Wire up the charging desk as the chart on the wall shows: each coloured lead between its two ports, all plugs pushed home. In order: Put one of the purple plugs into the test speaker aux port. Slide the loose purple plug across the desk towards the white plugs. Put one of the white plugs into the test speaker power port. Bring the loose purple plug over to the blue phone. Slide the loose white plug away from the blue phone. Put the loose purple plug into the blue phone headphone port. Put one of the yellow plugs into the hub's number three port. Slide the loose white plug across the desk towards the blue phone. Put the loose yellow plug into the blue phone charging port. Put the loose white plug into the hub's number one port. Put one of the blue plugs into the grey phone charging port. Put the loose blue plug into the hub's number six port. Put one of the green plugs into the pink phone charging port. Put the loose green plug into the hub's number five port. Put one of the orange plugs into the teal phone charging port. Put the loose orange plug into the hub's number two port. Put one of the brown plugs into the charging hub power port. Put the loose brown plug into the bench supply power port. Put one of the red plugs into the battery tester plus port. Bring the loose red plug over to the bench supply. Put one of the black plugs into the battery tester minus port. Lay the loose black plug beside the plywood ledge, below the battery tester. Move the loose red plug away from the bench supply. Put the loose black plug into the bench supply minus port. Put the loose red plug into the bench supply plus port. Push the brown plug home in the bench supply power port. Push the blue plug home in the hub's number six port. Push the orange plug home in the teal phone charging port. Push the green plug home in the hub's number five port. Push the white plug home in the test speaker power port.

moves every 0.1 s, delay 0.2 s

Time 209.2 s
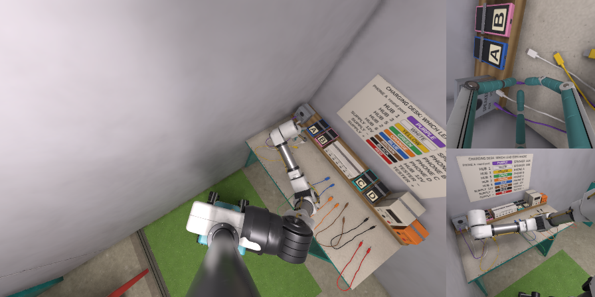C569 R610767381551578535422560480019t500484700i514508699m486508700e592731268

R490500494499479488500
R490500494499479488500
R490500494500479488500
R490500494500479489500
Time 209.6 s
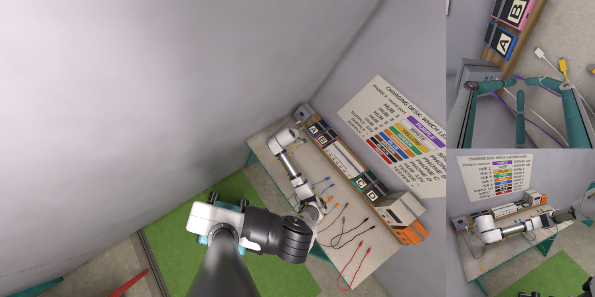C569 R607767380551572547438569462019t500484700i514508699m486508700e598730261

R491500494499480489500
R494500496499485492500
hold
hold
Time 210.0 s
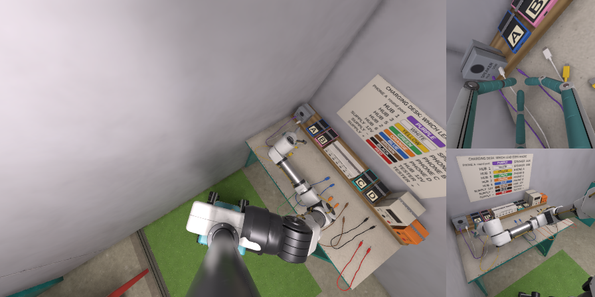C569 R604766379548566558457575450019t500484700i514508699m486508700e604727254

hold
hold
hold
R505505506501498500500
R511512513502497499500
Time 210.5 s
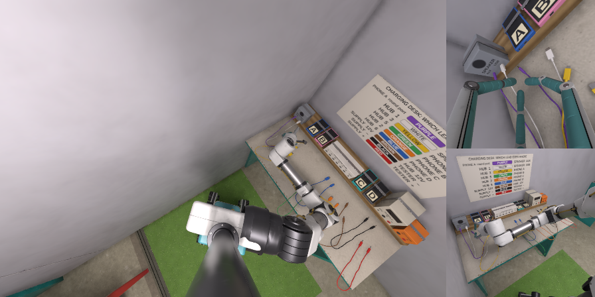C569 R603766379547566559459575448019t500484700i514508699m486508700e605726253

R521520523503494498500
R527527531504493498500
R530531535503493498500
R529532534503495499500
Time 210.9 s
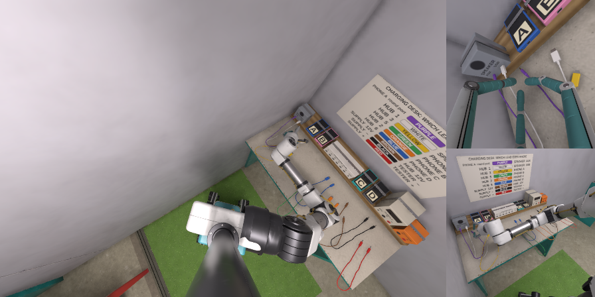C569 R609772386545563563463577448019t500484700i514508699m486508700e605725255

R521531525e491504514
R513529515e490506509
R504521506e492506504
R501513501t500503500i498499500m503499500
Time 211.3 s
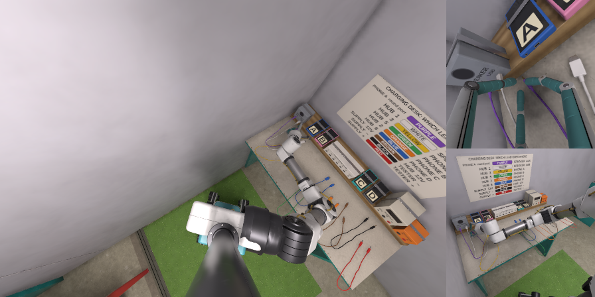C569 R617782396542562566466579449019t500484700i514508699m486508700e602727259

R499507500t500506500i496498500m505497500
R499504499i496498500
R499504499t500504500i496498500m504498500
R499504499t500504499i496499499m504498499
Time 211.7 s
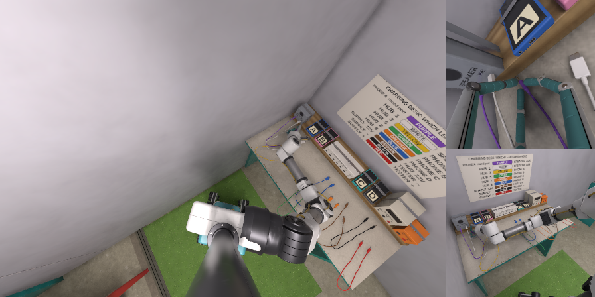C569 R617785396542561567466579449009t500489700i511505699m490505700e601728260

R499504500t500504498i495499498m506498498
R499504500t500499500i498501500m502501500
Rt500498500i498502501
Rt500502500i497502500m504501499
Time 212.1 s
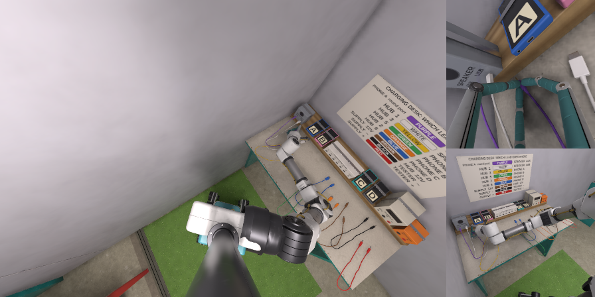C569 R617786396542561567466579449004t500492699i509502698m492502699e601728260

Rt500504499i495501499m505500498
hold
hold
R499501499m505500499
R499500499
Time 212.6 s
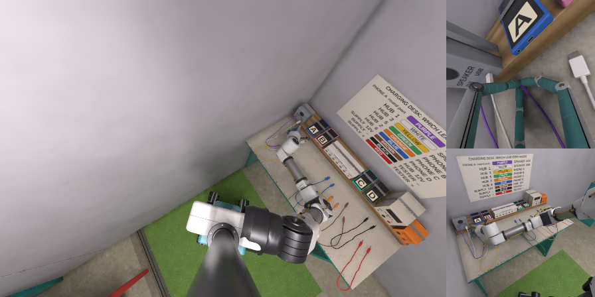C569 R618786397543561567466579449004t500493699i509502699m492502699e601728260

R500498499
R499497499
R499496499
Rt500501500i495499498m506499498
R499497497i496500498m505499498
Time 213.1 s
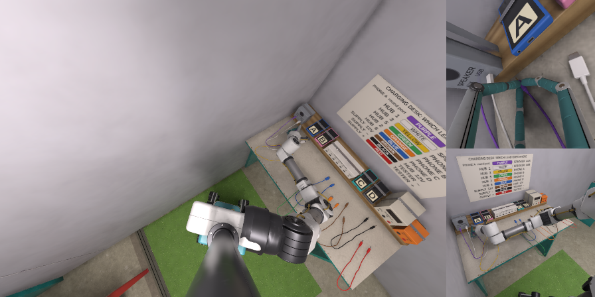C569 R617786396542561567466579449003t500494698i509503699m492503699e601728259

R499498493
R499499490500502500500
R498499488500505500500
R498500489500509500500t500497501i500501502m499502501
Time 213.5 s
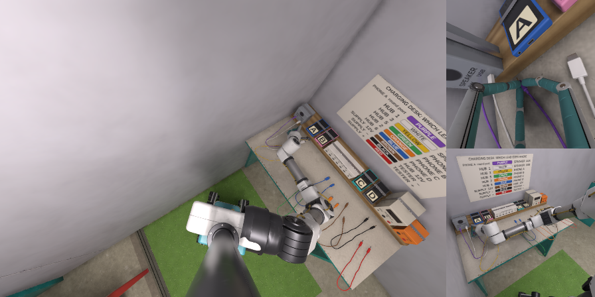C569 R617785394543561566466579449001t500494699i507504698m493503698e602727258

R497500490500511500500
R497500493500509499500
R498500496m500501501
hold
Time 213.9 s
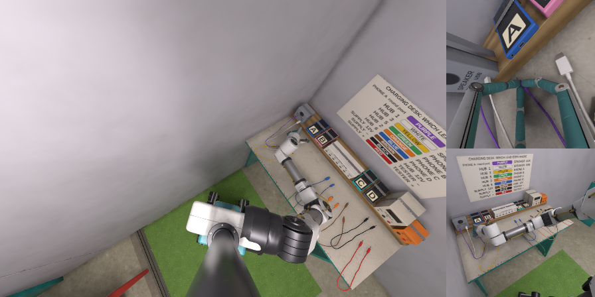C569 R617785391549561562461579453004t500491700i508504700m492504699e599730258

hold
Rm501501500
R499500498500502500500
R498500496500506500500
